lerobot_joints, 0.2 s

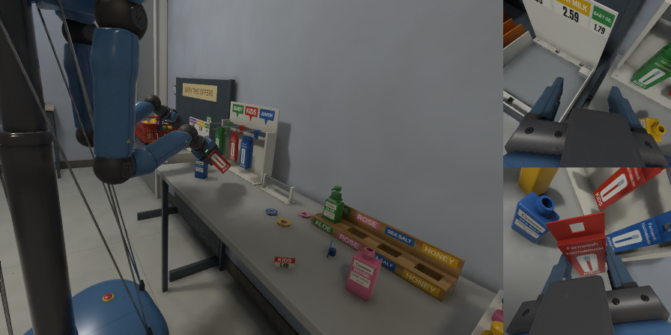R joints -25 -13 118 -6 -49 -55, 504 -40 127, 79 28 -55, 61 -28 74, 55. L joints 15 -6 127 0 -66 0, 539 339 200, 79 21 -57, 26 -97 0, 74. Torso joints 718. Base. Camera -146 -933 421, 68 68 -28, 73 -68 10
{"right_j1.pos": -24.7, "right_j2.pos": -12.6, "right_j3.pos": 118.3, "right_j4.pos": -6.0, "right_j5.pos": -49.1, "right_j6.pos": -55.1, "right_grip.pos": 59, "left_j1.pos": 15.0, "left_j2.pos": -5.7, "left_j3.pos": 126.7, "left_j4.pos": -0.2, "left_j5.pos": -65.9, "left_j6.pos": 0.1, "left_grip.pos": 79, "t1.pos": 717.7, "forward.pos": 0.0, "left.pos": 0.0, "turn_left.pos": 0.0}

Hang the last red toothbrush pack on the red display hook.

{"right_j1.pos": -26.4, "right_j2.pos": -11.6, "right_j3.pos": 117.4, "right_j4.pos": -10.0, "right_j5.pos": -48.5, "right_j6.pos": -42.6, "right_grip.pos": 55, "left_j1.pos": 15.0, "left_j2.pos": -5.7, "left_j3.pos": 126.7, "left_j4.pos": -0.1, "left_j5.pos": -65.9, "left_j6.pos": 0.1, "left_grip.pos": 79, "t1.pos": 717.7, "forward.pos": -0.1, "left.pos": -0.1, "turn_left.pos": 0.0}
